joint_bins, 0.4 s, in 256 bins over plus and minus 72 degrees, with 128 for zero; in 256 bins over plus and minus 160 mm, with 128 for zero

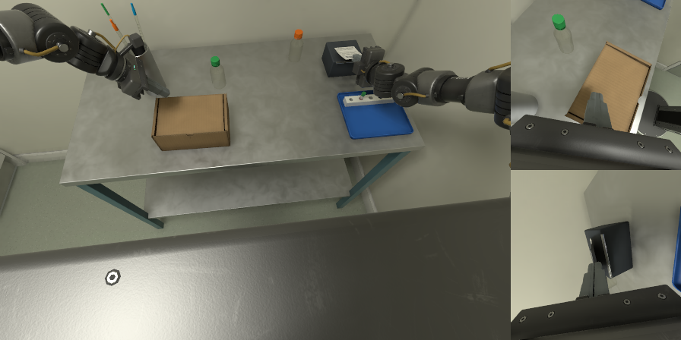R joints 69 45 -114 67 15 -23 11, 760 -432 113, 91 0 -41, -41 0 -91, 0. L joints 91 35 -117 77 -32 24 -115, 641 202 155, 14 -56 -82, -97 -23 0, 0. Torso joints 815. Base. Camera 111 -7 688, 42 -5 -91, -11 -99 0

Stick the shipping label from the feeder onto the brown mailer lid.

139 137 129 160 120 108 124 0 128 128 128 128 128 128 128 0 127 128 128 128
